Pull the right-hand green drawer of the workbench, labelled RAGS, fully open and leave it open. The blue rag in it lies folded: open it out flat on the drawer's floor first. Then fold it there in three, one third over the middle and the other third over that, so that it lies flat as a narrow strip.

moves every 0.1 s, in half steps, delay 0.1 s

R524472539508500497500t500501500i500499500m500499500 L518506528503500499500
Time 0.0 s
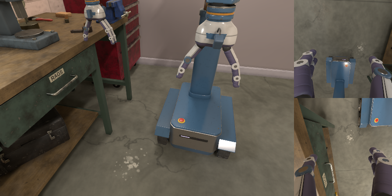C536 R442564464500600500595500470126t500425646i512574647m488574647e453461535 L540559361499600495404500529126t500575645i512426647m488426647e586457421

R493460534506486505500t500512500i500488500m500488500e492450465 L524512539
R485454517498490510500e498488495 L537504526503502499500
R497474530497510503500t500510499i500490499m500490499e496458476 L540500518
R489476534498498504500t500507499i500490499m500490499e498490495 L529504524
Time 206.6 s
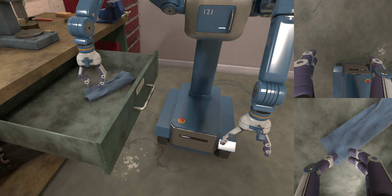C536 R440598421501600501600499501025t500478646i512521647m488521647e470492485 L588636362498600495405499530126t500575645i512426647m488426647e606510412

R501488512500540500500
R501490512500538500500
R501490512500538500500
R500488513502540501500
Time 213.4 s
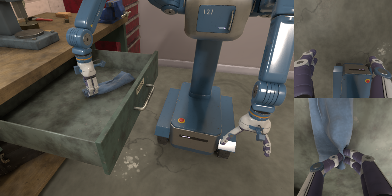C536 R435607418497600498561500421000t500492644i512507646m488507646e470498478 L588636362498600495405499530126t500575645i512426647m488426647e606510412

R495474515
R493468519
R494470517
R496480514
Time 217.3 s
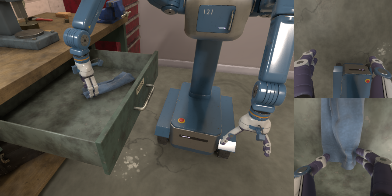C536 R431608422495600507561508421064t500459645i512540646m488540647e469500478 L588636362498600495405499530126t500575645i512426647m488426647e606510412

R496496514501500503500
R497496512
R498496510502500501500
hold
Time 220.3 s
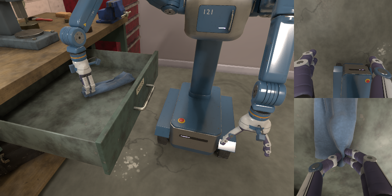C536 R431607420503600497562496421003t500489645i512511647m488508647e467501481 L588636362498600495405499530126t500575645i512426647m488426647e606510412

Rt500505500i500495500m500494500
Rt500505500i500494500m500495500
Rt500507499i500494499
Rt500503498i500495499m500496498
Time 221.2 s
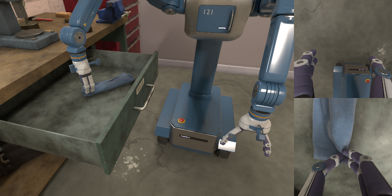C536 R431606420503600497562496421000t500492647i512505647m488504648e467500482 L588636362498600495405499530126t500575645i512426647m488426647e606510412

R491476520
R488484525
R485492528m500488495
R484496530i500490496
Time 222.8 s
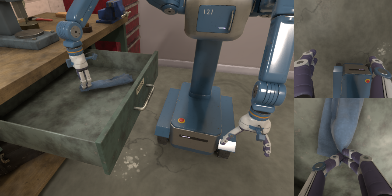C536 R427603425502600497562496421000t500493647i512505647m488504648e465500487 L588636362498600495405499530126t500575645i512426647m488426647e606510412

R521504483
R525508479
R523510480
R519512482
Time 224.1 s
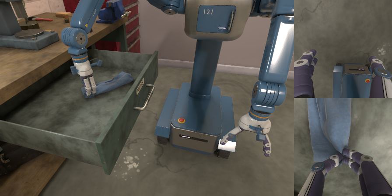C536 R433607417503600497562496421006t500487646i512511647m488510647e469500478 L588636362498600495405499530126t500575645i512426647m488426647e606510412

Rt500480500m500521500
Rt500490500
hold
hold
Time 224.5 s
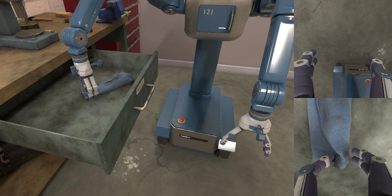C536 R433607417503600497562496421046t500468646i512531647m488531647e469500478 L588636362498600495405499530126t500575645i512426647m488426647e606510412

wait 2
R501494507
R501488507
R501484507
R500482509
R499480511
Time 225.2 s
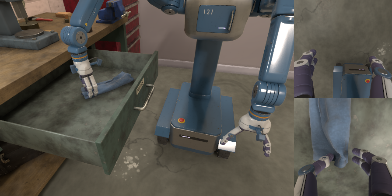C536 R434605417503600497562496421046t500468646i512531647m488531647e469499479 L588636362498600495405499530126t500575645i512426647m488426647e606510412

R498480514
R496480518
R494482522
R494480523
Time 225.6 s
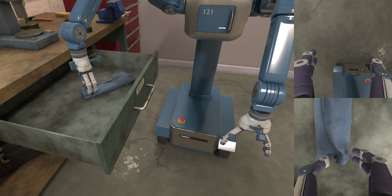C536 R433602419503600497562496421046t500468646i512531647m488531647e468498483 L588636362498600495405499530126t500575645i512426647m488426647e606510412

R495482526
R495484520
R498492514
R500496509
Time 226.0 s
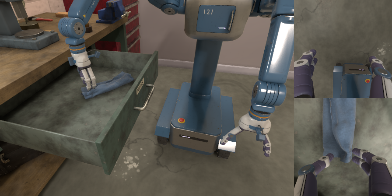C536 R432599422503600497562496421046t500468646i512531647m488531647e467497486 L588636362498600495405499530126t500575645i512426647m488426647e606510412

hold
hold
R493502519499494497500t500497500i500503500m500503500
R484506530495486496500
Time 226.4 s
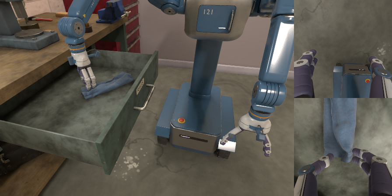C536 R431599423503600497563495422047t500467646i512532647m488531647e466497487 L588636362498600495405499530126t500575645i512426647m488426647e606510412

R477510536494482495500
R477512536495482496500
R486516526497486497500
R495518515498492499500
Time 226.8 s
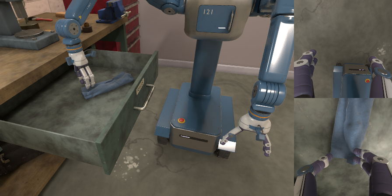C536 R427602427507600494571490430051t500465646i512534647m488533647e463500492 L588636362498600495405499530126t500575645i512426647m488426647e606510412

R504518506500496500500
R509518504
R511518501
R509516500
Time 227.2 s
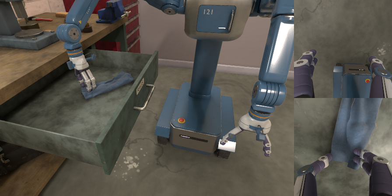C536 R428607427508599493573490432051t500465646i512534647m488533647e462502490 L588636362498600495405499530126t500575645i512426647m488426647e606510412

R507508503
R504500506
hold
hold
R499498511498502499500t500512500i500488500m500488500
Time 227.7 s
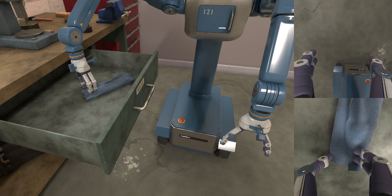C536 R428608426508599493573490432051t500465646i512534647m488533647e463503488 L588636362498600495405499530126t500575645i512426647m488426647e606510412

R497498512
R496498514497500497500t500513500i500488500m500488500
R496496514t500507498i500495499m500495499
R496496514497500497500t500520492i500485495m500485495
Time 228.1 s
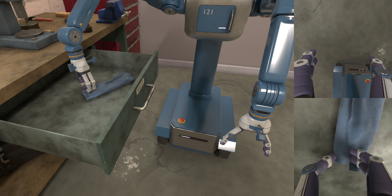C536 R428609427509599492573488433027t500478646i512522647m488521647e462504490 L588636362498600495405499530126t500575645i512426647m488426647e606510412

R497496512t500530485i500476490m500476490
R497496512499502497500
R498496514499502497500t500511495i500488496m500488496
R498496514t500504500i500494499m500494499
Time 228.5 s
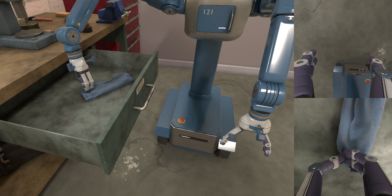C536 R427609428511599490572485432000t500496638i512508642m488508642e461505491 L588636362498600495405499530126t500575645i512426647m488426647e606510412

R496496514498500499500t500499503i500498501m500498501
R496496514496500498500t500497503i500500501m500500501
R496496514t500496503i500500501m500500501
Rt500496502i500501501m500501501
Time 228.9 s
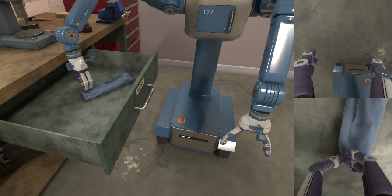C536 R426609429513599488572483433000t500494641i512509644m488508644e460505493 L588636362498600495405499530126t500575645i512426647m488426647e606510412

Rt500496502i500502501
Rt500497502i500502501m500502501
Rt500497502m500502501
Ri500502501
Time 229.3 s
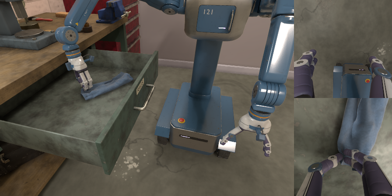C536 R425609429513599488572483433002t500490644i512510645m488509645e460505493 L588636362498600495405499530126t500575645i512426647m488426647e606510412

hold
Rt500493501i500507501m500507501
hold
Rt500494501
Rt500495500
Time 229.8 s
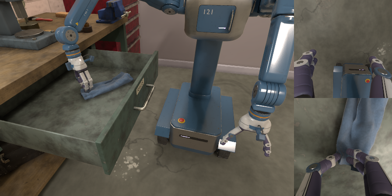C536 R425609429513599488572483433015t500484645i512516646m488516646e460505493 L588636362498600495405499530126t500575645i512426647m488426647e606510412

hold
R503496508t500491500i500505500m500506500
R503484508t500477500i500517500m500518500
R506468507t500466499i500524500m500525500
R510454507502502501500t500475499i500520500
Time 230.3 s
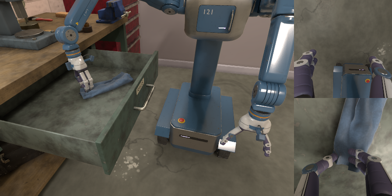C536 R425607429512599488572483433043t500467645i512527647m488528647e460504494 L588636362498600495405499530126t500575645i512426647m488426647e606510412

R521444507504504502500t500493500
R538438509508510506500t500503501
R556434508511514509500t500505501
R567430509513516510500
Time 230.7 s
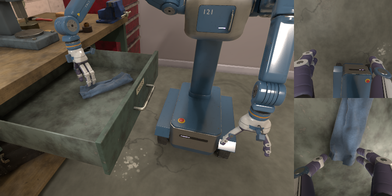C536 R431596429509599491570487429072t500454645i512542647m488543647e462496499 L588636362498600496405499530126t500575645i512426647m488426647e606510412

R566432510513516510500
R555444510511514509500t500501500
R541458508510510507500
R523476508505506503500
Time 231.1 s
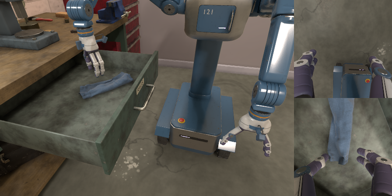C536 R442585429501600498563497423070t500455645i512543647m488543647e467488501 L588636362498600495405499530126t500575645i512426647m488426647e606510412

R509490509
hold
hold
R512506523503500499500t500506500i500494500m500494500
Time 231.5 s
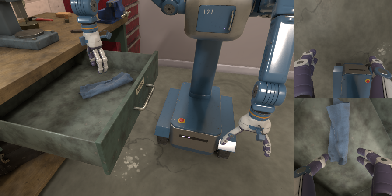C536 R444582429500600500561500421070t500456645i512543647m488543647e469485501 L588636362498600495405499530126t500575645i512426647m488426647e606510412

R524514539505500498500t500512500i500488500m500488500
R536522561507500499500t500512500i500488500m500488500
R543526575510502498500t500512500i500488500m500488500
R546528578511502496500t500502500i500499500m500499500
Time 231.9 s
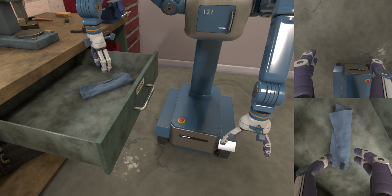C536 R449585435501600503562502421051t500465646i512533647m488534647e467487506 L588636362498600496405499530126t500575645i512426647m488426647e606510412

R545528575511500496500t500510498i500492499m500492499
R536522565510500498500t500505500i500495500m500495500
R529516553508500497500i500495500
R515506533t500505499i500496499m500496499
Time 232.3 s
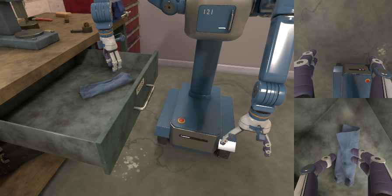C536 R458591447502600509562505421034t500475645i512526646m488526646e461496518 L588636362498600496405499530126t500575645i512426647m488426647e606510412

Rt500517494i500487496m500487496
Rt500505499i500496499m500496499
Rt500495502i500503501m500502501
R500498515t500486503i500511502m500510502
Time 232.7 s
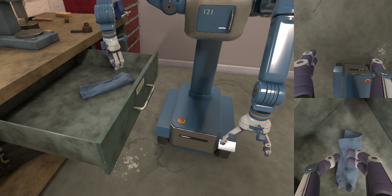C536 R460592450503599510562506422014t500486642i512517644m488517644e459499521 L588636362498600495405499530126t500575645i512426647m488426647e606510412

R506502516500498500500t500477502i500520502m500520502
R510504516499496502500t500470501i500529501m500529501
R513506515498496504500t500476500i500524500m500524500
R514508513498494504500m500515499
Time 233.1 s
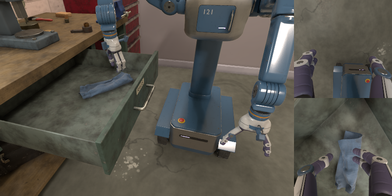C536 R461593450502599510563507422059t500461646i512537647m488537647e459499521 L588636362498600495405499530126t500575645i512426647m488426647e606510412

R516508514499494502500
R515508516499494502500
R513506515499496502500
R513506515499494502500
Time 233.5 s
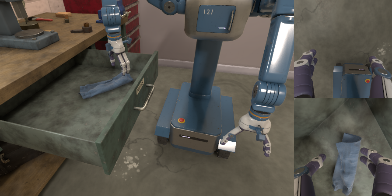C536 R464595450499600509566507425087t500447645i512551647m488552646e460498520 L588636362498600495405499530126t500575645i512426647m488426647e606510412

R513506515499494502500
R511506514497496503500
R510506516499496502500
R510506516499496502500
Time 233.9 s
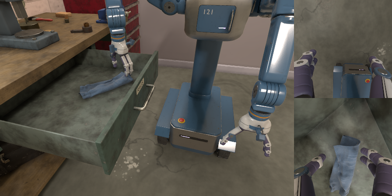C536 R466597450497600508568508427087t500447645i512552647m488552646e460497519 L588636362498600495405499530126t500575645i512426647m488426647e606510412

R511506514499496502500
R509508513497496501500
R505514513499496502500
R502520514
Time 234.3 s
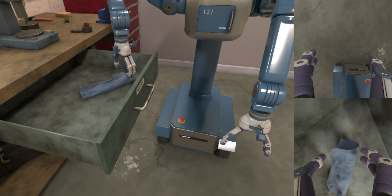C536 R469599451495600506571508430087t500447645i512552647m488552646e460496517 L588636362498600495405499530126t500575645i512426647m488426647e606510412

R500524513
R499524513
R497524512
R499522513
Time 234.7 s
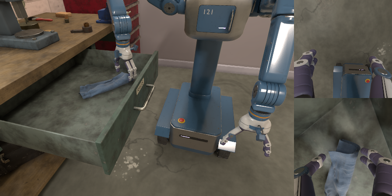C536 R469604451494600506571509430087t500447645i512552647m488552646e460496514 L588636362498600495405499530126t500575645i512426647m488426647e606510412

R499512513
R499502513
hold
hold
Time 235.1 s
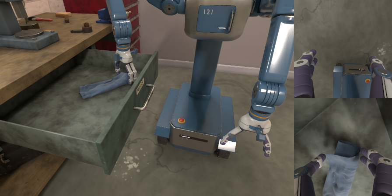C536 R469607451494600506571509430087t500447645i512552647m488552646e460497511 L588636362498600495405499530126t500575645i512426647m488426647e606510412

hold
R502498510t500508500i500495500m500494500
R506498505499500497500
R509500504i500495500m500494500
R509500504499500497500t500501500i500495500m500495500
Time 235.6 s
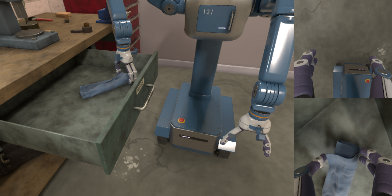C536 R470607450495600506571508430078t500453645i512548647m488548646e461496510 L588636362498600495405499530126t500575645i512426647m488426647e606510412

R509498504i500495500m500496500
R507498503499500497500
R509498504497500497500t500502500
R509500504t500505500i500495500m500495500
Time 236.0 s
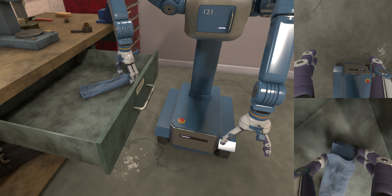C536 R472608448496600505572507430072t500454645i512543647m488543646e463493506 L588636362498600495405499530126t500575645i512426647m488426647e606510412

R509500504t500518498i500485499m500485499
R507500503498500499500t500526495i500479497m500478497
R505498504t500519496
Rt500509499i500490499m500489499
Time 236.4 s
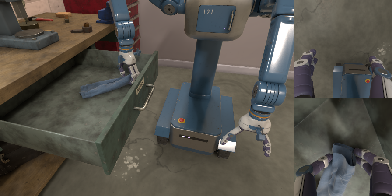C536 R474608447497600503572505430042t500470644i512530646m488530645e465491503 L588636362498600495405499530126t500575645i512426647m488426647e606510412

Ri500495500
Rt500499502i500498501m500498501
Rt500498502i500499501m500499501
R499498513i500500501m500500501
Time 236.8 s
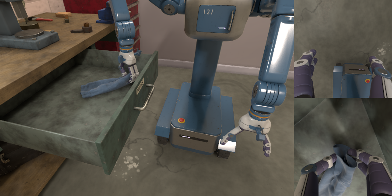C536 R474608446497600503572504430024t500478643i512520645m488520645e465491503 L588636362498600495405499530126t500575645i512426647m488426647e606510412

R492498523t500498501i500502501m500502501
R483498532t500496501i500505501m500506501
R480498539t500494501i500507501m500508501
R481496537503500499500i500506501
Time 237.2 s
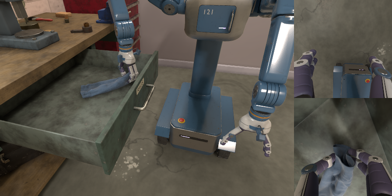C536 R473608448497600503572504430029t500476645i512522646m488522646e461495509 L588636362498600496405499530126t500575645i512426647m488426647e606510412

R488496530
R493496521
hold
hold
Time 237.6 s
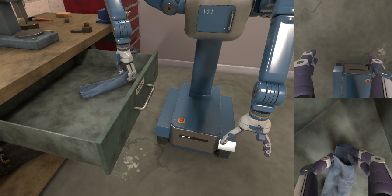C536 R470608452498600503572504430039t500471645i512527647m488527646e457503518 L588636362498600495405499530126t500575645i512426647m488426647e606510412

hold
hold
R501496512t500488500i500512500m500512500
R504496511t500480500i500520500m500520500
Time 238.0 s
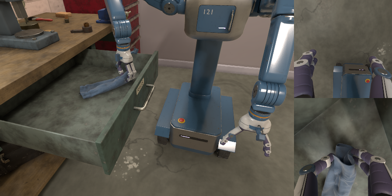C536 R470608451497600503572504430040t500471645i512528647m488528646e457502517 L588636362498600495405499530126t500575645i512426647m488426647e606510412

R505498509
R505498509
R503498508
R503496508
